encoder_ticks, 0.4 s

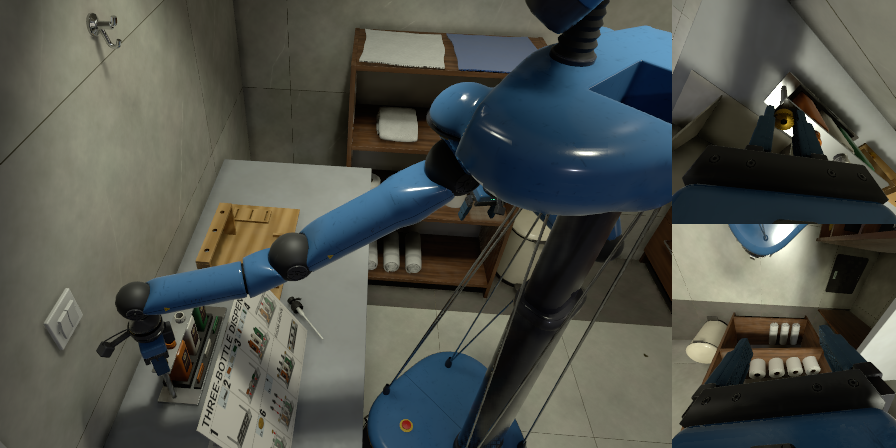R joints 5 -39 143 0 -90 22, 250 -230 959, 24 -2 -97, 45 89 9, 94. L joints 64 55 32 0 -87 -167, 359 784 984, 0 0 -100, 97 -23 0, 28. Torso joints 775. Base. Camera -352 888 1979, 56 -49 -67, -64 -77 2
2107,1604,3676,2050,1022,2301,94,2775,2675,2409,2048,1059,147,28,775,0,0,2048

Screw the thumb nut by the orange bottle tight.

2106,1604,3676,2050,1022,2302,94,2775,2676,2404,2048,1062,169,42,775,0,0,2048
